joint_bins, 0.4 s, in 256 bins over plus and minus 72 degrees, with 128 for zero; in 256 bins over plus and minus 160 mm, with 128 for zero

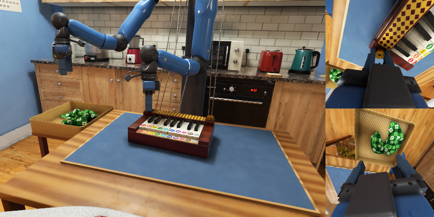R joints -6 35 78 0 -114 36, 622 -160 227, 0 0 -100, -50 -87 0, 94. L joints 1 -5 113 0 -108 145, 400 222 107, -1 0 -100, 55 83 0, 27. Torso joints 768. Base. Camera 886 913 401, -60 -73 -33, -78 63 3

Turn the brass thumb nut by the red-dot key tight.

128 128 128 128 128 128 255 128 128 128 128 128 41 48 128 128 128 128
